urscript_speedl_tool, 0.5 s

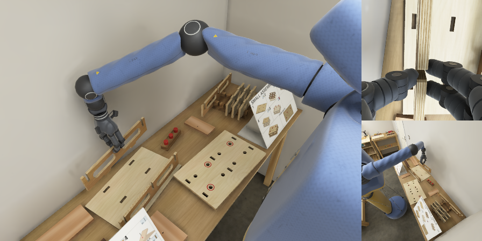R -352 862 796, 8 100 -3, 85 -8 -52, 6, tips 0 -15 176, 15 13 178, -15 13 178. Base. Camera 1083, -3 67 74, 100 5 0

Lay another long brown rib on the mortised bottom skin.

speedl(in_tool([-0.054, -0.027, 0.173, 0.00, 0.00, 0.00]), a=5)
rq_move(255)
set_thumb([0.000, 0.000, 0.000])
set_index([0.000, 0.000, 0.000])
set_middle([0.000, 0.000, 0.000])
set_base([0.000, 0.000, -0.002])
